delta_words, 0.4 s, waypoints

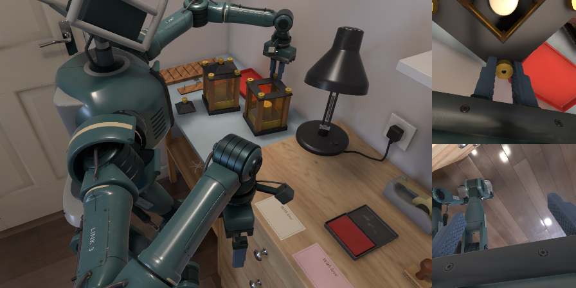R 33 564 366, 0 100 -1, 13 -1 -99, 110. L 227 637 1104, -1 100 -1, -74 0 67, 21. Base. Camera 1597, 0 67 75, 100 0 0

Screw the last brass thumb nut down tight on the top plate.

R right 0 L left 1 up 1 away 2 tipaway 1 ccw 48 open 15 B500500500
